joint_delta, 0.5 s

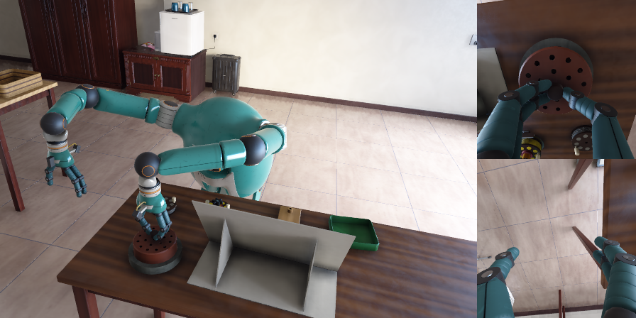R joints 127 83 -91 87 106 -91 -61, 559 -352 938, 0 -2 -100, -3 100 -2, 117, tips 0 -68 145, 12 66 147, -12 66 147. L joints 133 37 -93 65 -69 87 -37, 602 32 913, 0 1 -100, 0 -100 -1, 15, tips 0 16 144, 12 -15 145, -12 -16 146. Torso joints 362. Base. Camera 1297 549 1633, -82 -31 -47, -38 92 6

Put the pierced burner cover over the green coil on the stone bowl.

R500500500499500500500499t500500500i500500500m500500500 L497500500501498498495503t500502500i500498500m500498500 B500500500
